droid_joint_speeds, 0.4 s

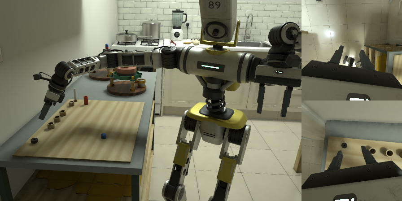R joints 74 69 -71 76 -120 73 52, 533 -561 121, 36 -35 -86, -69 -72 0, 58. L joints 132 65 -103 118 101 -96 -116, 397 281 295, 30 6 -95, 21 -98 0, 50. Torso joints 388. Base. Camera 1125 332 575, -79 -49 -37, -53 85 2

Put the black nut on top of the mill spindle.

[-0.17, -0.31, -0.07, -0.31, -0.24, -0.36, 0.11, 0.61, 0.00, 0.00, 0.00, 0.00, 0.00, 0.00, 0.00, 0.54, 0.000, 0.000, 0.000, 0.000]
